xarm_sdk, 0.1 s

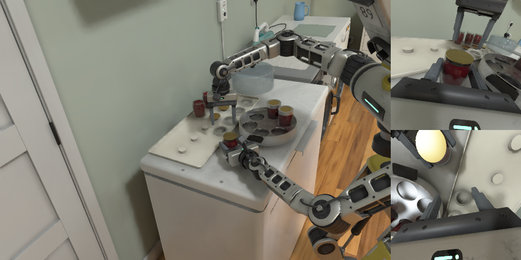R 489 -359 936, 1 12 -99, 100 -6 0, 73. L 477 -261 897, 37 -92 -9, -93 -37 0, 59. Base. Camera 566 759 1619, 3 -84 -54, -99 3 -10
right.set_servo_cartesian([489.0, -359.3, 936.1, 180.0, -6.8, 86.6])
right.set_gripper_position(562)
left.set_servo_cartesian([477.4, -261.3, 896.9, -178.7, -84.8, -69.5])
left.set_gripper_position(457)
base.move(0.0, 0.0, 0.0)

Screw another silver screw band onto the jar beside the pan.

right.set_servo_cartesian([496.6, -390.4, 911.8, 180.0, -1.3, 110.2])
left.set_servo_cartesian([477.3, -261.3, 897.6, -178.4, -84.9, -69.8])
left.set_gripper_position(368)
